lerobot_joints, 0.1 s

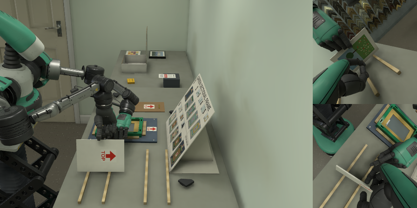R joints 111 57 -92 108 100 -96 -38, 439 -245 133, -1 -60 -80, 1 80 -60, 9, tips 17 30 107, 17 65 108, 6 43 74, -10 40 66, -22 39 60. L joints 84 21 -83 78 125 -56 -64, 475 -113 40, -8 -32 -95, 24 91 -33, 0, tips 33 -78 94, 29 -110 122, 6 -40 64, -10 -37 59, -22 -37 54. Torso joints 231. Base. Camera 639 -1286 760, 0 91 -41, 100 0 2
{"right_j1.pos": 111.0, "right_j2.pos": 57.0, "right_j3.pos": -91.6, "right_j4.pos": 108.1, "right_j5.pos": 100.0, "right_j6.pos": -96.4, "right_j7.pos": -37.8, "right_grip.pos": 10, "right_thumb_x.pos": 17.4, "right_thumb_y.pos": 30.0, "right_thumb_z.pos": 107.0, "right_index_x.pos": 17.4, "right_index_y.pos": 65.0, "right_index_z.pos": 108.0, "right_middle_x.pos": 6.4, "right_middle_y.pos": 43.4, "right_middle_z.pos": 74.3, "right_ring_x.pos": -9.8, "right_ring_y.pos": 40.4, "right_ring_z.pos": 66.3, "right_little_x.pos": -21.7, "right_little_y.pos": 39.0, "right_little_z.pos": 59.9, "left_j1.pos": 83.6, "left_j2.pos": 20.9, "left_j3.pos": -82.7, "left_j4.pos": 78.2, "left_j5.pos": 124.6, "left_j6.pos": -55.9, "left_j7.pos": -64.1, "left_grip.pos": 0, "left_thumb_x.pos": 32.6, "left_thumb_y.pos": -78.1, "left_thumb_z.pos": 94.4, "left_index_x.pos": 29.0, "left_index_y.pos": -109.8, "left_index_z.pos": 121.5, "left_middle_x.pos": 5.7, "left_middle_y.pos": -39.9, "left_middle_z.pos": 64.3, "left_ring_x.pos": -10.0, "left_ring_y.pos": -37.3, "left_ring_z.pos": 58.8, "left_little_x.pos": -21.9, "left_little_y.pos": -37.2, "left_little_z.pos": 54.3, "t1.pos": 231.2, "forward.pos": 0.0, "left.pos": 0.0, "turn_left.pos": 0.0}

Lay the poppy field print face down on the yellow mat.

{"right_j1.pos": 107.5, "right_j2.pos": 63.7, "right_j3.pos": -88.5, "right_j4.pos": 108.1, "right_j5.pos": 105.3, "right_j6.pos": -89.7, "right_j7.pos": -43.9, "right_grip.pos": 10, "right_thumb_x.pos": 17.4, "right_thumb_y.pos": 29.6, "right_thumb_z.pos": 107.4, "right_index_x.pos": 17.4, "right_index_y.pos": 65.3, "right_index_z.pos": 108.7, "right_middle_x.pos": 6.3, "right_middle_y.pos": 43.4, "right_middle_z.pos": 74.4, "right_ring_x.pos": -9.8, "right_ring_y.pos": 40.4, "right_ring_z.pos": 66.3, "right_little_x.pos": -21.5, "right_little_y.pos": 39.0, "right_little_z.pos": 60.0, "left_j1.pos": 83.7, "left_j2.pos": 20.7, "left_j3.pos": -82.7, "left_j4.pos": 78.0, "left_j5.pos": 124.6, "left_j6.pos": -56.0, "left_j7.pos": -64.0, "left_grip.pos": 0, "left_thumb_x.pos": 32.9, "left_thumb_y.pos": -78.1, "left_thumb_z.pos": 94.6, "left_index_x.pos": 28.9, "left_index_y.pos": -109.7, "left_index_z.pos": 121.6, "left_middle_x.pos": 5.6, "left_middle_y.pos": -39.5, "left_middle_z.pos": 64.4, "left_ring_x.pos": -10.0, "left_ring_y.pos": -37.4, "left_ring_z.pos": 58.9, "left_little_x.pos": -21.8, "left_little_y.pos": -37.1, "left_little_z.pos": 54.3, "t1.pos": 231.2, "forward.pos": -0.1, "left.pos": 0.1, "turn_left.pos": 0.0}
